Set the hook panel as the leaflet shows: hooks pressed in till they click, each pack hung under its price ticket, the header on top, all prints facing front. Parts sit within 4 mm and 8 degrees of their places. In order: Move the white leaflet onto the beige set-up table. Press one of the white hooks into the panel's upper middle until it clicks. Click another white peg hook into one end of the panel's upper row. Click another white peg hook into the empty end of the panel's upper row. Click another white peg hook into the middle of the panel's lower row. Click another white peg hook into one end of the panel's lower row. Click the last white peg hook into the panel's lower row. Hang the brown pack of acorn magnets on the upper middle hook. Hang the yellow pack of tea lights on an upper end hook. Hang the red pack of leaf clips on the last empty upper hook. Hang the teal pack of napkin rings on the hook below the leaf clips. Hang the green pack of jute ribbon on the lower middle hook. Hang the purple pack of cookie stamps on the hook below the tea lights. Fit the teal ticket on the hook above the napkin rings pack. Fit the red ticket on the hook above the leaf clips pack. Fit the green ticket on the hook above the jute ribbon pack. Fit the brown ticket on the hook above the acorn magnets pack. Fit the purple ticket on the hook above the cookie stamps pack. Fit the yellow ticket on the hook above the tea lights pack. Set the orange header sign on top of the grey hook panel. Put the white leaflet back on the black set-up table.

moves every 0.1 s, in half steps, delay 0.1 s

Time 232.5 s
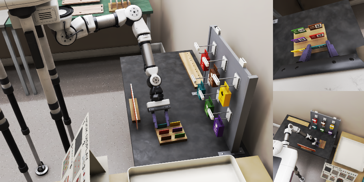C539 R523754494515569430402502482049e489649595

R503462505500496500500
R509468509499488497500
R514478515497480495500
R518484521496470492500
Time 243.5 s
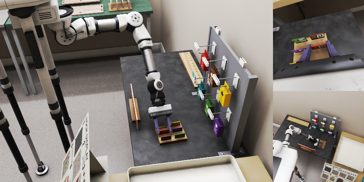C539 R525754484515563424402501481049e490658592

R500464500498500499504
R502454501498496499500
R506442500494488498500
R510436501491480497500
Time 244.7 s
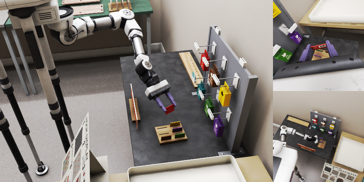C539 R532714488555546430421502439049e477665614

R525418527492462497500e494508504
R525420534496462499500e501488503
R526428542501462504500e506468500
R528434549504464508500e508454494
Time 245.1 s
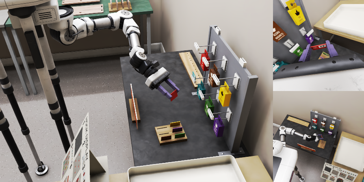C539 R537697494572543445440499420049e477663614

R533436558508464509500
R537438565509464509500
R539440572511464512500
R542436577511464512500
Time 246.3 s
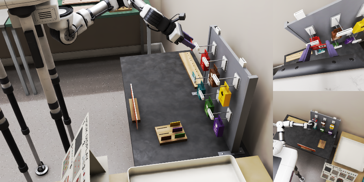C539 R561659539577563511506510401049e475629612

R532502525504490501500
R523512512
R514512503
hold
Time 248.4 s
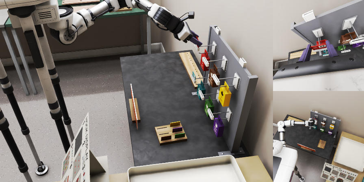C539 R568663543576563516513509401049e477633612

R499506502484502499500
R497504501490500499500
hold
hold
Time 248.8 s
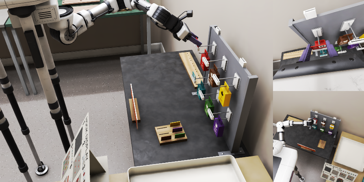C539 R568664544577563510512500401049e475636614

R500506500
R500512500499500502510
R500512500499500502509
hold
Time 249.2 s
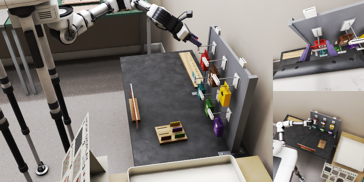C539 R568665544577563510512500401050e475637615

hold
R497498501
R489492501
R480482497e490482505
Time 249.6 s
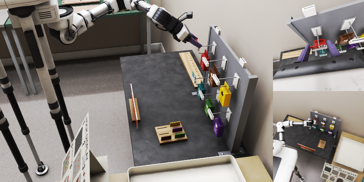C539 R567665544577564509512500401058e475637615

R468472494
R461468491501496498500
R469478485503488497500
R482494477504482495500
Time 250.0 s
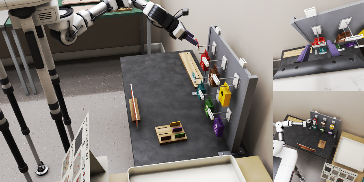C539 R560660542577563511514500401058e474632614

R495514465504482493500
R499532458503484491500
R505556453501494490500
R508576452501506492500
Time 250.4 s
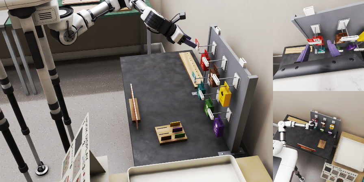C539 R559664535578558521526501403058e481633605

R511596455500520494500
R511602455497530495500e506552506
R508600456497536497500
R501592458498540499500
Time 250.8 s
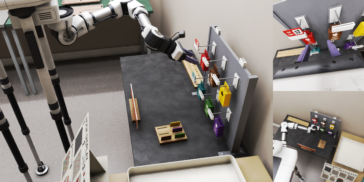C539 R562683526583555509511500401058e483643605

R494584460500542500500
R489574463500542500500
R487566462501542503500
R485564463501542503500
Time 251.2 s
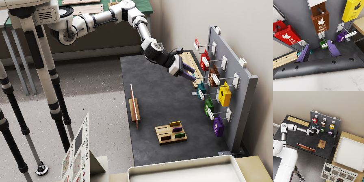C539 R561699518583555486483500401058e481652609

R482560465501542503500
R480558466501542503500
R479554468501542503500
R477554467501540503500
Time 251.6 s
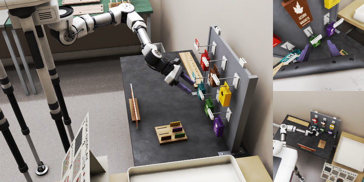C539 R558711510574556464456501410058e479655612

R477554467503540503500
R475552466503542503500
R477550469503542503500
R474550470503540503500
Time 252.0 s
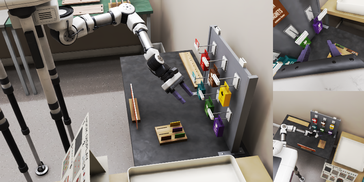C539 R553722503560558446432502427058e481653610

R472550470503540503500
R474550470503540503500
R473548472503540503500
R473548472503540503500
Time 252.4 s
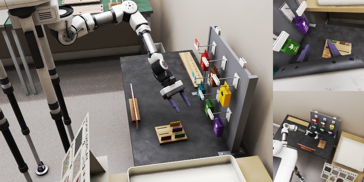C539 R548732497542561433414502449058e486647601

R473548472503540503500
R475548473503538503500
R481548468503530503500
R489546463503522503500
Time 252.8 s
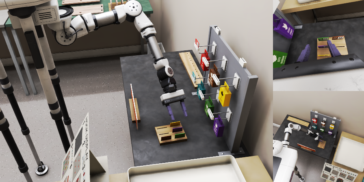C539 R543742491521563425404501474058e491644587

R496538463502514501500
R501528471
R503516486
hold
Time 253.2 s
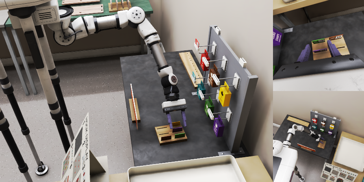C539 R542749485515564424402501482058e494649580

R500500500
hold
hold
R503504492
R503512484498500499500
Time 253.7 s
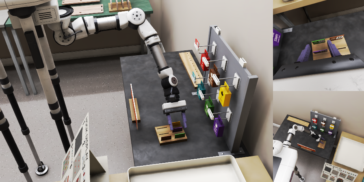C539 R542749484515564424402501482058e494649580

R504520474
R505524472
R505520472
R503516480
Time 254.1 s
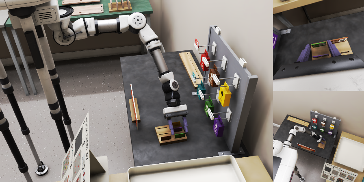C539 R543753479515563424402501482058e495654575

R501508490
hold
R502500501
R500500500500500500493
R500500500
hold
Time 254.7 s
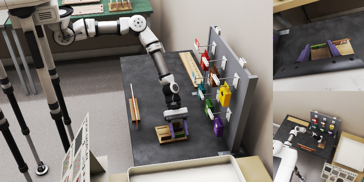C539 R543755477515563424402501482058e495656574

hold
R500500500500500500493
hold
R500498500
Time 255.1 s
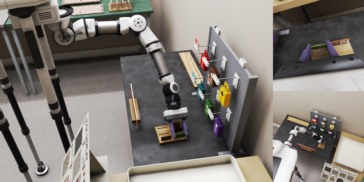C539 R543755477515563424402501482049e495656574

R500488500
R502476501500500500493
R504460501500498500504e499462502
R506450502500494500500e497456509
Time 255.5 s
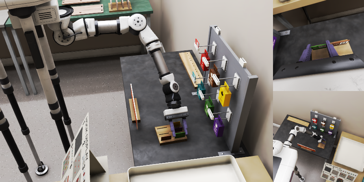C539 R544751477515563424402501482049e495652575

R515440507501484498500e495458521
R522434510501474496500e490462535
R531426515501466496500
R532426517501460496500
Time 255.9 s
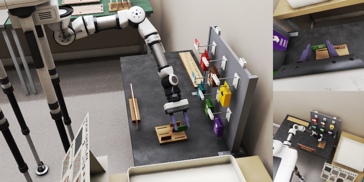C539 R547739479526563427405503469049e493643581

R531428521502460494500e483484549
R530434523502458494500e485494544
R530440523503460497500e489500534
R530444523503460497500e492500523
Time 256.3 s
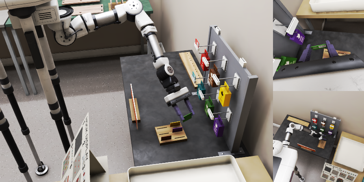C539 R553725483547563438418506443049e490640589

R527450526503460497500e496500513
R527454528501458496500e496490505
R523458531501458498500e499490497
R523462531503458499500
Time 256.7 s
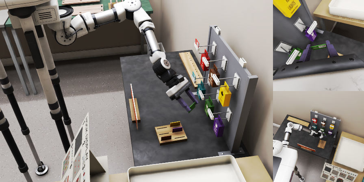C539 R559715489564563455437508422049e489639590

R523466533503458499500
R521470532503458499500
R520474534503460499500
R520476534503460499500
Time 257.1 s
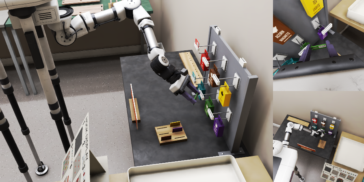C539 R563708496574563476462509408049e490637587

R519480538503458499500
R515484537503458499500
R513488536503460499500
R513490536502462501500
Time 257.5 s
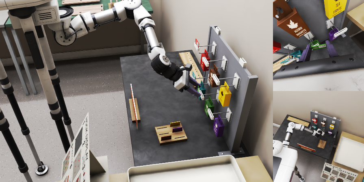C539 R566704503578563499490511401049e491636583

R515498530502468501500
R519508525502476501500e507502473
R522518516502486501500e507510479
R522518510
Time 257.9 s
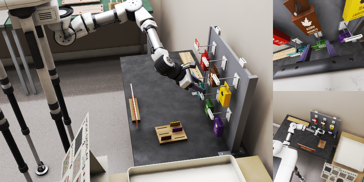C539 R569704509576563515510512401049e493637578

R514514503500498500500
hold
hold
hold
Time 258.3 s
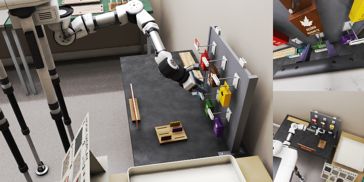C539 R572707510576563517512512401049e493639577

hold
R500506500
R498510499
R499512497
R499512497
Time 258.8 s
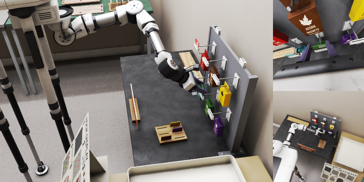C539 R572708509576563517512512401049e493640577

R502508501
hold
R504502501
R504502499
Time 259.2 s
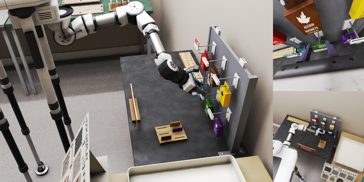C539 R572709509576563517512512401049e493640577

R501502496
R499502496
R499506497494500500500
R498506499485500499500
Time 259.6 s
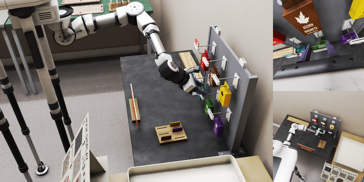C539 R572710509576563517512512401049e494641577

R497508501482500498500
R497506501484500499500
hold
R500502500
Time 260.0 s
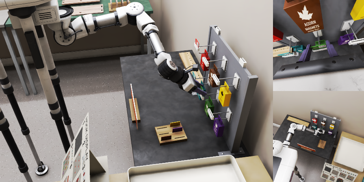C539 R572711510576564510512501401049e493643582

hold
hold
R500504500498500499500
R500508500
R500510500
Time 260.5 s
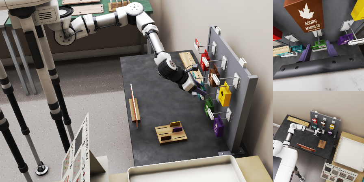C539 R572712510576564509512500401049e493644582

R500510500500500500510
R500506500500500500509
hold
hold
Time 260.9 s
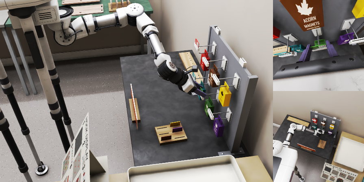C539 R572713510576564509512500401058e493644582

R498498499
R492492499
R482484498
R467474497e494474511
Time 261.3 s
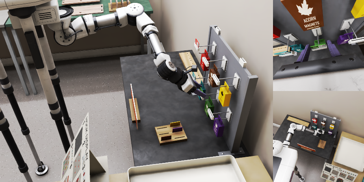C539 R570711509576564509512500401058e493643582

R460470495500504500500e493466508
R463484492500510500500e492480516
R470504488502518501500e492496523
R473522485499526502500e492506529
